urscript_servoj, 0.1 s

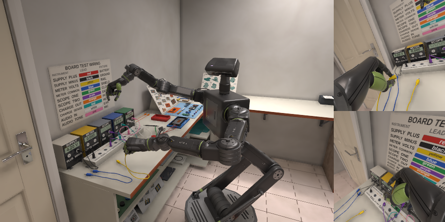R joints 102 22 -64 61 66 -75 62, 684 -109 344, 21 46 -86, 96 -28 9, 12, tips 14 28 124, 15 67 126, 6 44 74, -10 40 66, -21 39 60. L joints 82 56 -89 101 26 -22 81, 625 162 132, 46 -45 -77, -82 11 -56, 1, tips 16 -35 124, 16 -58 125, 7 -45 64, -10 -43 57, -22 -42 51. Torso joints 294. Base. Camera 621 1134 665, -20 -93 -32, -98 22 -2
servoj([1.7855, 0.3901, -1.1224, 1.0561, 1.1473, -1.3065, 1.0744]) # right
rq_move(223) # right
set_thumb([0.014, 0.028, 0.124]) # right
set_index([0.015, 0.067, 0.126]) # right
set_middle([0.006, 0.044, 0.074]) # right
set_ring([-0.010, 0.040, 0.066]) # right
set_little([-0.021, 0.039, 0.060]) # right
servoj([1.4242, 0.9722, -1.5456, 1.7640, 0.4550, -0.3849, 1.4086]) # left
rq_move(251) # left
set_thumb([0.016, -0.035, 0.124]) # left
set_index([0.016, -0.058, 0.125]) # left
set_middle([0.007, -0.045, 0.064]) # left
set_ring([-0.010, -0.043, 0.057]) # left
set_little([-0.022, -0.042, 0.051]) # left
set_torso([0.294])
set_base([0.000, 0.000, 0.0000])

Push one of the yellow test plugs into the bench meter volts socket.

servoj([1.7857, 0.3880, -1.1229, 1.0530, 1.1470, -1.3058, 1.0735]) # right
rq_move(224) # right
set_index([0.016, 0.067, 0.126]) # right
set_ring([-0.010, 0.040, 0.065]) # right
servoj([1.4241, 0.9721, -1.5463, 1.7621, 0.4558, -0.3829, 1.4081]) # left
rq_move(254) # left
set_thumb([0.018, -0.042, 0.122]) # left
set_index([0.017, -0.051, 0.123]) # left
set_middle([0.007, -0.045, 0.063]) # left
set_base([0.001, 0.014, -0.0211])
